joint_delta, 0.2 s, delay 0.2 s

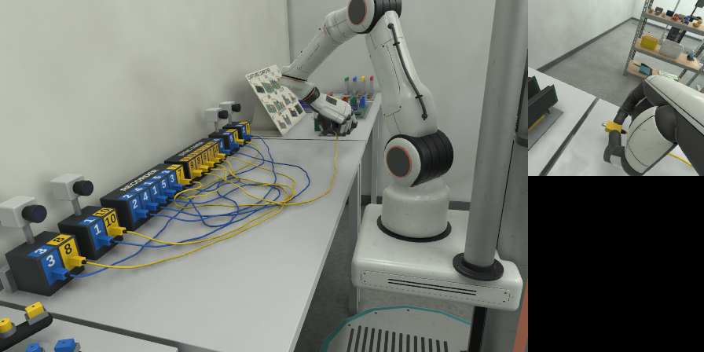R joints 42 19 102 -69 92 129, 324 -477 40, 3 -37 -93, -100 -8 0, 1, tips 25 50 154, 26 82 156, 9 63 90, -14 59 80, -31 59 73. Torso joints 344. Base. Camera 86 891 429, 35 -87 -36, -94 -34 -8

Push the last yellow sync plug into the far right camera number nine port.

R473485485517419415499t501511496i502490495m500501500r499501499l500500499 B500500500
